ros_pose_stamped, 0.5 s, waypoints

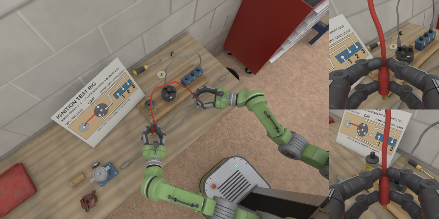R 624 27 239, 74 57 -37, 65 -74 17, 3, tips 18 -9 146, 18 10 146, -18 13 146, -18 -13 146. L 623 284 261, 75 -53 -39, -63 -75 -20, 3, tips 19 9 147, 18 -10 146, -18 -13 146, -18 13 146. Base. Camera 436 348 1099, 26 -18 -95, -62 -78 -2
right_pose: {position: {x: 0.6240, y: 0.0270, z: 0.2391}, orientation: {x: -0.756, y: -0.340, z: -0.544, w: 0.130}}
right_gripper: {position: 0.0029}
right_thumb: {thumb_x: 0.0184, thumb_y: -0.0091, thumb_z: 0.1457}
right_index: {index_x: 0.0184, index_y: 0.0099, index_z: 0.1458}
right_middle: {middle_x: -0.0184, middle_y: 0.0131, middle_z: 0.1458}
right_ring: {ring_x: -0.0184, ring_y: -0.0126, ring_z: 0.1456}
left_pose: {position: {x: 0.6225, y: 0.2837, z: 0.2614}, orientation: {x: 0.762, y: -0.336, z: 0.542, w: 0.109}}
left_gripper: {position: 0.0028}
left_thumb: {thumb_x: 0.0186, thumb_y: 0.0087, thumb_z: 0.1466}
left_index: {index_x: 0.0184, index_y: -0.0101, index_z: 0.1464}
left_middle: {middle_x: -0.0184, middle_y: -0.0128, middle_z: 0.1463}
left_ring: {ring_x: -0.0184, ring_y: 0.0129, ring_z: 0.1462}
base: {forward: 0.0000, left: 0.0000, turn_left: 0.000}

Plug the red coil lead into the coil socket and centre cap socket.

right_pose: {position: {x: 0.6744, y: 0.0617, z: 0.2582}, orientation: {x: -0.691, y: -0.170, z: -0.684, w: 0.158}}
right_gripper: {position: 0.0000}
right_thumb: {thumb_x: 0.0184, thumb_y: 0.0196, thumb_z: 0.1275}
right_index: {index_x: 0.0184, index_y: -0.0300, index_z: 0.1171}
right_middle: {middle_x: -0.0184, middle_y: -0.0282, middle_z: 0.1181}
right_ring: {ring_x: -0.0184, ring_y: 0.0280, ring_z: 0.1181}
left_pose: {position: {x: 0.6718, y: 0.2029, z: 0.2878}, orientation: {x: 0.697, y: -0.167, z: 0.684, w: 0.136}}
left_gripper: {position: 0.0000}
left_thumb: {thumb_x: 0.0184, thumb_y: -0.0223, thumb_z: 0.1263}
left_index: {index_x: 0.0184, index_y: 0.0321, index_z: 0.1160}
left_middle: {middle_x: -0.0184, middle_y: 0.0292, middle_z: 0.1169}
left_ring: {ring_x: -0.0184, ring_y: -0.0288, ring_z: 0.1169}
base: {forward: 0.0000, left: -0.0001, turn_left: 0.000}
